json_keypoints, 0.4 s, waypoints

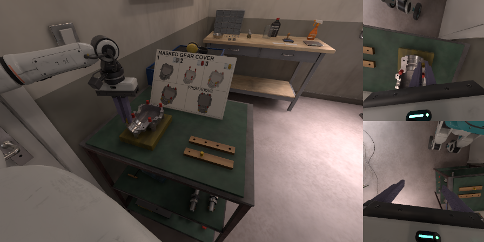R 400 -264 1172, 0 0 -100, 0 100 0, 128. L 386 475 986, 0 0 -100, -53 85 0, 10. Base. Head 34 41. Camera 140 47 1359, 63 43 -65, 56 -83 0
{"right": {"points": [400.3, -263.9, 1291.9, 400.2, -337.7, 1171.8, 400.3, -189.7, 1172.1]}, "left": {"points": [386.3, 474.7, 1106.1, 378.0, 487.5, 986.1, 394.2, 461.7, 986.1]}, "base": [0.0, 0.0, 0.000], "head": [0.596, 0.711]}

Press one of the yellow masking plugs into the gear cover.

{"right": {"points": [400.7, -263.7, 1291.8, 400.5, -337.4, 1171.6, 400.6, -189.4, 1171.9]}, "left": {"points": [386.0, 474.7, 1091.1, 380.6, 483.1, 971.1, 391.5, 465.9, 971.1]}}
